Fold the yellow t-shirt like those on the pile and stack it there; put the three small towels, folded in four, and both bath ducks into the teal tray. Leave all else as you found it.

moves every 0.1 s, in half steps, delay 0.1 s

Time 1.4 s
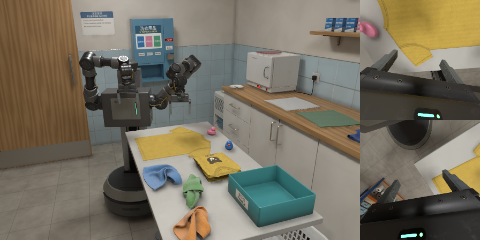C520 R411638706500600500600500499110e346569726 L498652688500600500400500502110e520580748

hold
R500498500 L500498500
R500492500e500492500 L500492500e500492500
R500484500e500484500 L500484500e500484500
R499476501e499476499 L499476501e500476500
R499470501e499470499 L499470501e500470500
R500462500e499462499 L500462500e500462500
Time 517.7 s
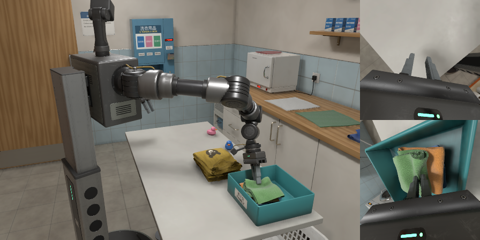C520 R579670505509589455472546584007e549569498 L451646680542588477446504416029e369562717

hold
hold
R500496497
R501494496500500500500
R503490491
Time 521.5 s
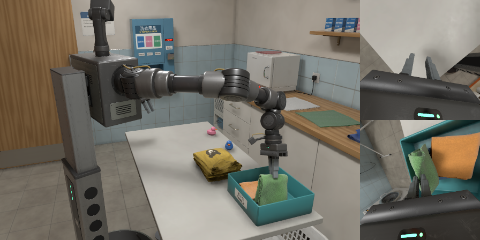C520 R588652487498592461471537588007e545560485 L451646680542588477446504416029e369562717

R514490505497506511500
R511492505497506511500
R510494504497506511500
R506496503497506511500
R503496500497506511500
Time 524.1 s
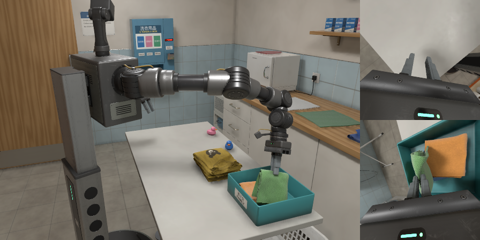C520 R590652492484590460472535589007e550562503 L451646680542588477446504416029e369562717

R487512507500496492500
R485510519500496492500e495488479
R483510523500496492500e496490487
R483512526
R483514523500498494500
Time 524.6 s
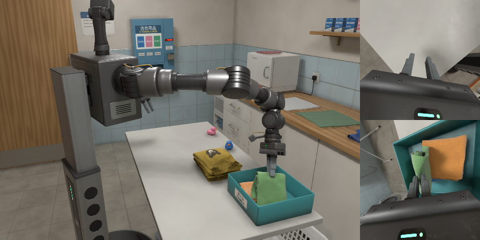C520 R587654494492591459472537589007e548560497 L451646680542588477446504416029e369561717

R485512521503496494500
R485514519503496494500
R485514519501496496500
R485516521501498496500
R486516523501496496500
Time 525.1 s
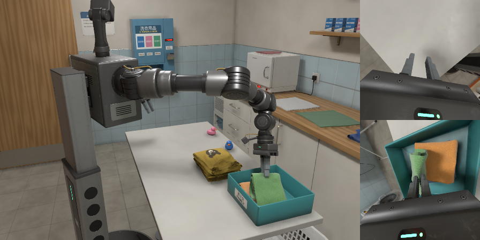C520 R583658499497592460471538588007e548560495 L451646680542588477446504416029e368562717

R488516521501496496500
R489516520501496496500
R488518519501498496500
R488518519501498496500
R488518521501498496500
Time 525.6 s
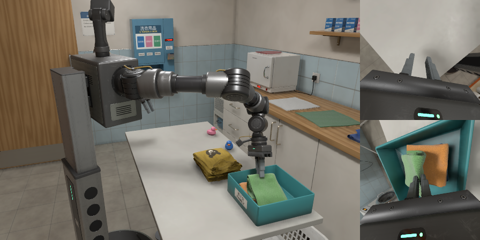C520 R580662504502592460470538587007e548562495 L451646680542588477446504416029e368562717

R488518521504498496500
R488518521504500496500
R490520519504500496500
R492520520
R493520518504500499500
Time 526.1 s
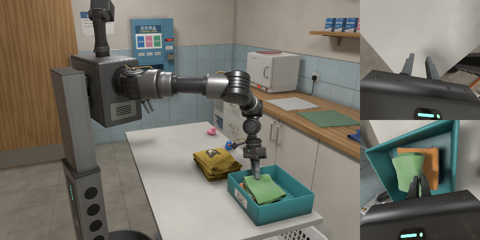C520 R578666509506592462471538588007e548564496 L451646680542588477446504416029e368562717

R493520516504500501500
R495518511504500501500
R496514510504500501500
R499510507
R499508504503500500500
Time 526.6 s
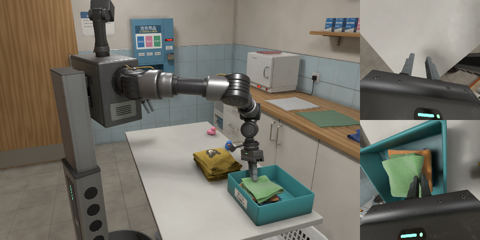C520 R576671513506593465471535589007e549567498 L451646680542588477446504416029e368562717

hold
R499502501
hold
R500500500501500501500
Re501494504
hold
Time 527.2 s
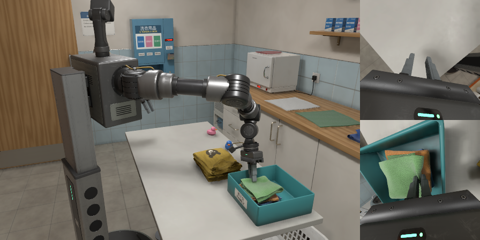C520 R576672514506594466471534589007e549568498 L451646680542588477446504416029e368562717

hold
hold
hold
R499500501503500500511
R499498504504500501519e496506485
R499496507509500503500e494504477
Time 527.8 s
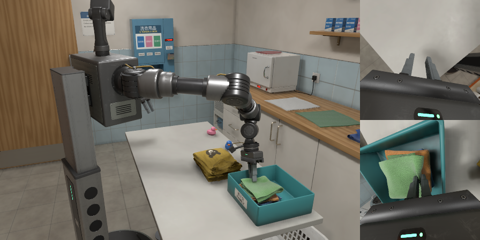C520 R576672514505594466471534589007e549567498 L451646680542588477446504416029e369561717

R497494509513500504521
R497490509516500504500
R497484509516500504500
R497474506514500505500
R497468506514500505500
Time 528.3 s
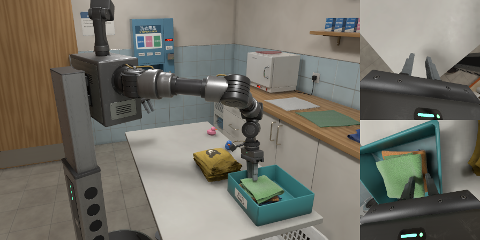C520 R576670516503597476470524592028e547566492 L451646680542588477446504416029e369561717

R499470501510500504500
R500474500506502500500
R500472500504500499500
R501466501506500497500
R501456504507500496500
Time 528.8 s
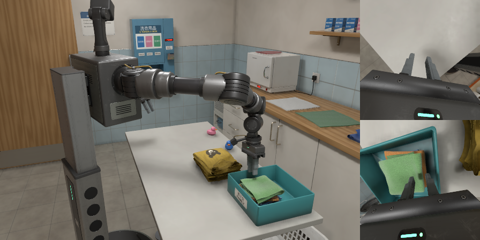C520 R575663516501599483470516594028e545563486 L451646680542588477446504416029e369561717

R500454503507500496503
R501450504507500496500e488474475
R500452506506500497504
R503452508506500497500
R504452513506500497500
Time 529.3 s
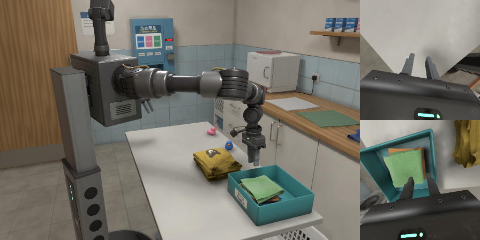C520 R576652517504599489470512595032e542558479 L451646680542588477446504416029e369561717

R506450514506500497500
R504452515506500497503
R506456517506500497500
R505462518504498496500
R504470515503498497500e499478504
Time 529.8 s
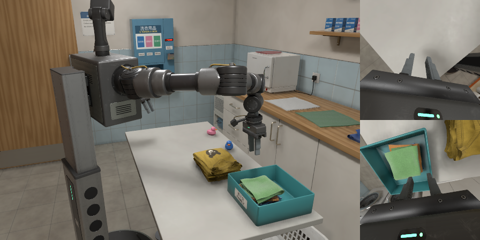C520 R577640521507600494470508595035e541554477 L451646680542588477446504416029e369561717

R503478511
R503488506
hold
hold
hold
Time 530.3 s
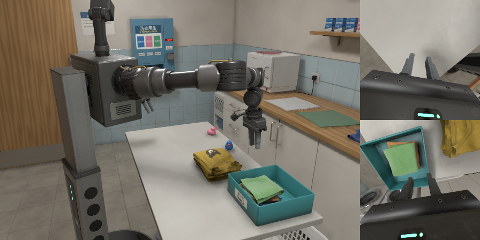C520 R578636523509600495470507595035e541551478 L451646680542588477446504416029e369562717

hold
hold
B500500508
B500500523
R500500503 B500500540
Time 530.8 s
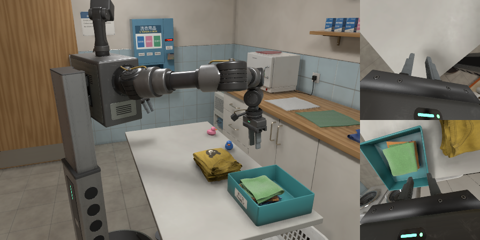C520 R578636525509600496468507595035e541551478 L449646681542588478447504415029e368562717

B500500554
R499498507 L496502504 B500500565
B500500571
R499498501 L497500500 B500500573
B500500572
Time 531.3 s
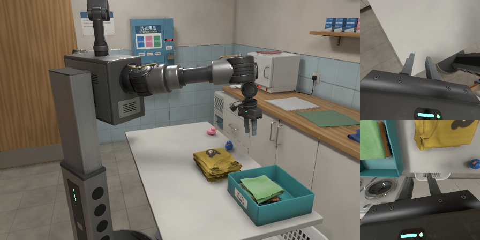C520 R582636564509600497449507586035e555551507 L422646688546588487466504406029e338562707

B500500566
B500500554
B500500542
B500500525
R503502494
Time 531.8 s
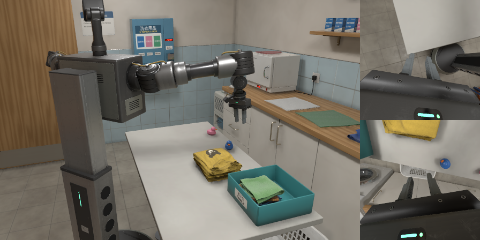C520 R577636600510600499433507574035e563551541 L396646689548588496486504401029e307562689

L504498499
R503500494
hold
hold
hold
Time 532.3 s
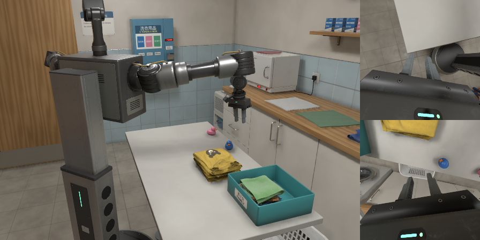C520 R577636600510600499432507573035e563551544 L396646689547588497487504401029e305562688

hold
hold
R500502503500498500500
R497502509500496500503
R495504514500492503500
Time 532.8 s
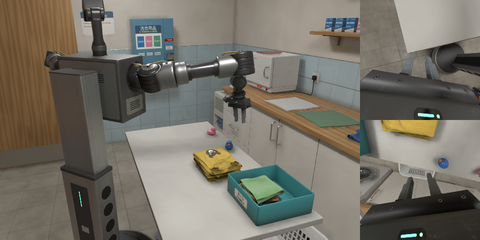C520 R577636600510600499432507573035e563551544 L396646689547588497487504401029e305562688

R493506518500490503504
R495512523500486503500
R493516527500484503500
R493520530499482504500
R492522531499480504504
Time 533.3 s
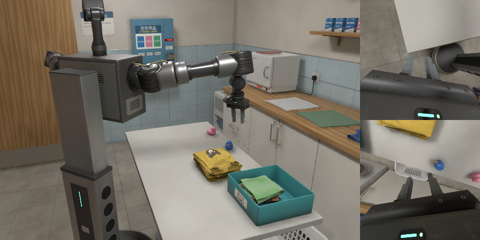C520 R576639606507600500424505565039e563551548 L396646689547588497487504401029e305562688

R492526531499480504500
R491530530500480503500
R491530530500480503500
R490532527500478506505
R490534527500480506500
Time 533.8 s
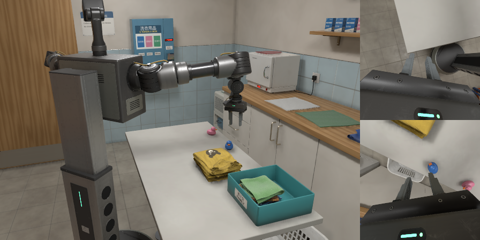C520 R574645613504600500414503551048e563553557 L396646689547588497487504401029e305562688

R490538527499480504500
R490538527500480503500
R492538526500480503500
R490542524500480503500
R490544527501482501503e491516538
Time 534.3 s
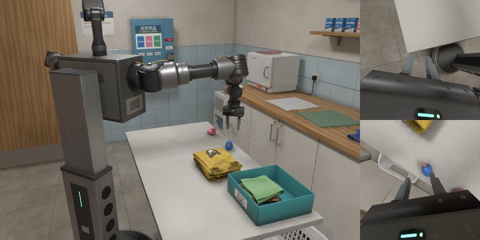C520 R572654620500600500407500536048e561558565 L396646689547588497487504401029e305562688

R490550527500484500500
R492554526500484500504
R493560518500484500500
R496558513503486500500
R499554504
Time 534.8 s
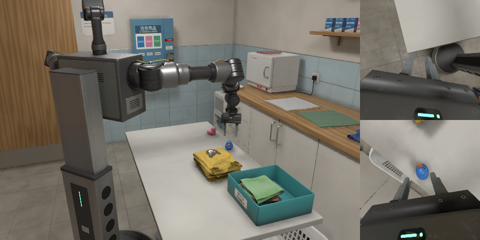C520 R570668625500600499403500523052e559564574 L396646689548588497487504401029e306561688

R499550501501496499500
R500542500
R500536500
R501528501
R500520500
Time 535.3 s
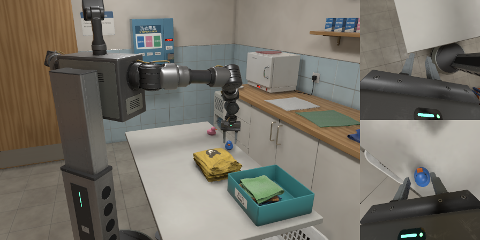C520 R570678626500600500402500520052e558571577 L396646689547588497487504401029e306561688

R500510500
hold
hold
R500500500500500500495
R500500500
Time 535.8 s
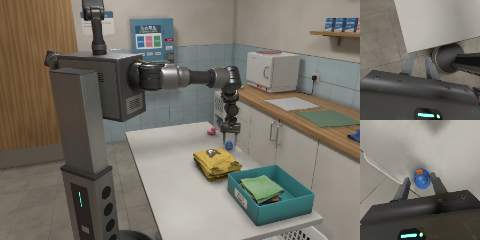C520 R570680626500600500402500520052e557573578 L396646689547588497487504401029e306561688

R500500500500500500495
hold
R499500499500500500495
hold
R500500500500500500495
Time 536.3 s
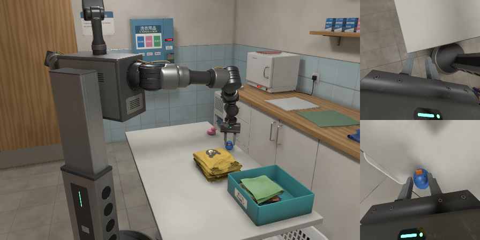C520 R570681626500600500402500520037e557573578 L396646689547588497487504401029e306561688

hold
R500500500500500500495
hold
hold
R500500500500500500495
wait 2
R500492500
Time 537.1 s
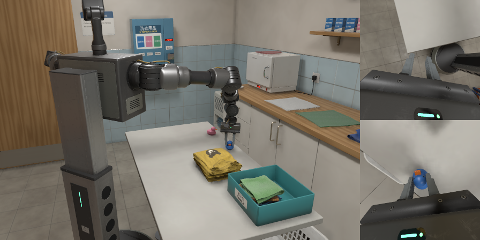C520 R570681626500600500402500520030e557573578 L396646689547588497487504401029e306561688

R500482500
R500472500
R500468500
R500462500e506470497
R500456497
